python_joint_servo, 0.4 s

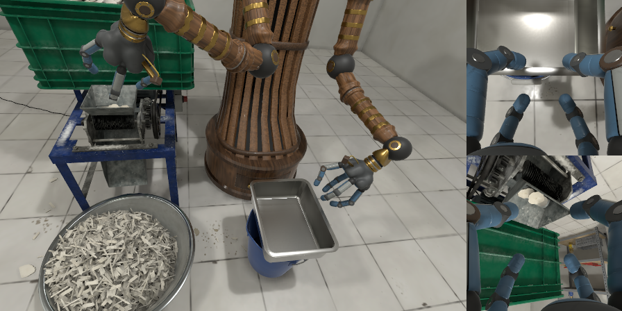R joints -35 30 80 121 109 105 -169, 359 -585 762, -42 -42 -81, 10 -90 42, 100, tips 0 -60 179, 60 0 179, 0 60 179, -60 0 179. L joints -4 4 12 76 35 -87 32, 551 130 405, -1 -60 -80, -71 -56 42, 75, tips 0 48 179, 47 0 178, -1 -47 179, -47 0 179. Torso joints 210. Camera 1046 -386 1088, -71 18 -68, 15 98 10
right.servo_j([-0.602, 0.527, 1.397, 2.116, 1.910, 1.828, -2.943])
right.gripper.move(0.100)
right.move_thumb(0.000, -0.060, 0.179)
right.move_index(0.060, 0.000, 0.179)
right.move_middle(0.000, 0.060, 0.179)
right.move_ring(-0.060, 0.000, 0.179)
left.servo_j([-0.065, 0.077, 0.204, 1.324, 0.617, -1.518, 0.563])
left.gripper.move(0.075)
left.move_thumb(0.000, 0.048, 0.179)
left.move_index(0.047, 0.000, 0.178)
left.move_middle(-0.001, -0.047, 0.179)
left.move_ring(-0.047, 0.000, 0.179)
torso.move(0.210)

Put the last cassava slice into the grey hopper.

right.servo_j([-0.600, 0.527, 1.398, 2.116, 1.912, 1.828, -2.944])
right.move_thumb(0.000, -0.059, 0.179)
left.servo_j([-0.029, 0.068, 0.228, 1.465, 0.613, -1.666, 0.592])
left.move_middle(0.000, -0.047, 0.179)
